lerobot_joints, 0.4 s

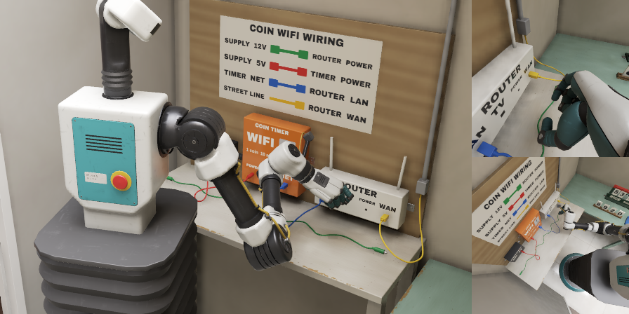R joints -1 30 111 -20 -100 121, 390 -497 132, 49 -24 -84, -38 -92 4, 18, tips 17 24 107, 17 71 108, 7 43 74, -10 40 66, -21 39 60. Torso joints 429. Base. Camera -1203 -498 969, 90 17 -41, 20 -98 2
{"j1.pos": -1.0, "j2.pos": 29.5, "j3.pos": 111.3, "j4.pos": -20.2, "j5.pos": -99.9, "j6.pos": 121.2, "grip.pos": 19, "thumb_x.pos": 16.8, "thumb_y.pos": 23.8, "thumb_z.pos": 106.5, "index_x.pos": 17.0, "index_y.pos": 70.7, "index_z.pos": 108.1, "middle_x.pos": 6.6, "middle_y.pos": 43.4, "middle_z.pos": 73.6, "ring_x.pos": -9.6, "ring_y.pos": 39.9, "ring_z.pos": 65.8, "little_x.pos": -21.4, "little_y.pos": 39.4, "little_z.pos": 59.6, "t1.pos": 428.9, "forward.pos": 0.0, "left.pos": 0.0, "turn_left.pos": 0.0}

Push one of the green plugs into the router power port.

{"j1.pos": 3.7, "j2.pos": 28.2, "j3.pos": 104.0, "j4.pos": -23.0, "j5.pos": -104.9, "j6.pos": 128.1, "grip.pos": 19, "thumb_x.pos": 17.0, "thumb_y.pos": 23.1, "thumb_z.pos": 106.5, "index_x.pos": 17.0, "index_y.pos": 70.7, "index_z.pos": 108.1, "middle_x.pos": 6.7, "middle_y.pos": 43.5, "middle_z.pos": 73.8, "ring_x.pos": -9.7, "ring_y.pos": 40.2, "ring_z.pos": 65.1, "little_x.pos": -20.8, "little_y.pos": 39.5, "little_z.pos": 59.0, "t1.pos": 428.9, "forward.pos": 0.0, "left.pos": 0.0, "turn_left.pos": 0.0}
